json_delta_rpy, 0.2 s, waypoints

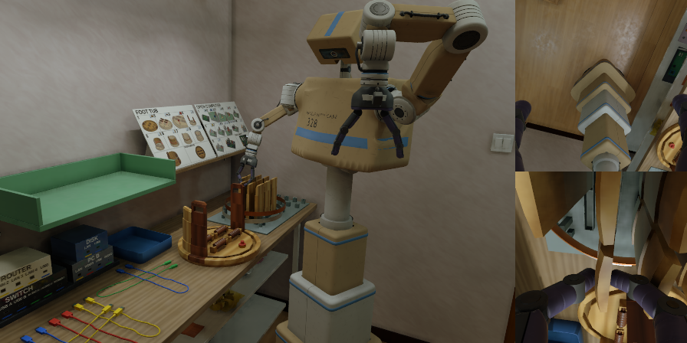R 59 -609 199, 28 1 -96, -46 88 -12, 7, tips 0 -11 146, 0 14 146. L 335 400 561, 0 0 -100, 77 -64 0, 126, tips 0 75 146, 0 -74 147. Base. Camera 1030 982 716, -54 -81 -24, -84 55 2

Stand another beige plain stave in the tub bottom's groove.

{"right": {"position": {"x": 0.0, "y": 0.1, "z": 3.5}, "grip": 0.00, "thumb": {"thumb_x": 0.0, "thumb_y": 30.3, "thumb_z": -19.6}, "index": {"index_x": 0.0, "index_y": -42.6, "index_z": -30.6}}, "left": {"position": {"x": 0.0, "y": -0.1, "z": 0.0}}}
